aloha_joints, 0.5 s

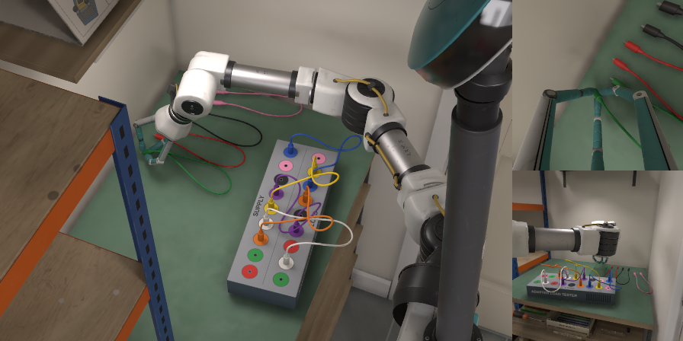R joints 89 55 -78 67 -102 62 11, 795 -390 40, 50 2 -87, -87 -4 -50, 10, tips 0 -13 198, 9 5 197, -9 5 198. Torso joints 243. Base. Camera 89 587 1486, 24 -56 -79, -92 -39 -1
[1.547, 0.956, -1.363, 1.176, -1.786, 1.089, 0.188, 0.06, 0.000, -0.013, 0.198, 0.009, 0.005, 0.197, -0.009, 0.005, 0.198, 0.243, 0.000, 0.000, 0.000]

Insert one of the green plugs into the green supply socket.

[1.635, 1.047, -1.342, 1.443, -1.741, 1.340, 0.421, 0.04, 0.000, 0.002, 0.192, -0.013, -0.006, 0.187, 0.012, -0.006, 0.189, 0.243, 0.000, 0.000, 0.000]
